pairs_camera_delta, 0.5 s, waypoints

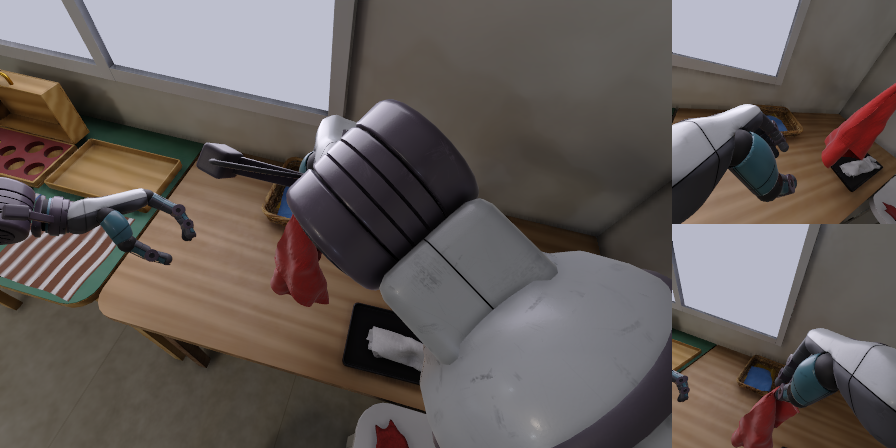R -30 -39 437, -31 37 88, 28 -84 46, 0, tips 20 48 154, 30 65 155, 5 61 155. L -309 38 629, 66 66 36, -42 72 -54, 42, tips 21 -27 153, 30 -90 154, 5 -89 155. Base. Camera 777, 7 -58 -81

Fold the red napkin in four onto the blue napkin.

R: position x=+1 y=+1 z=+0 grip=+1 thumb thumb_x=+1 thumb_y=+11 thumb_z=-3 index index_x=-1 index_y=-9 index_z=-2 middle middle_x=+0 middle_y=-3 middle_z=-1 | L: position x=+0 y=+0 z=+0 grip=+1 thumb thumb_x=+0 thumb_y=+0 thumb_z=+0 | base forward=+0 left=+0 turn_left=+0.0
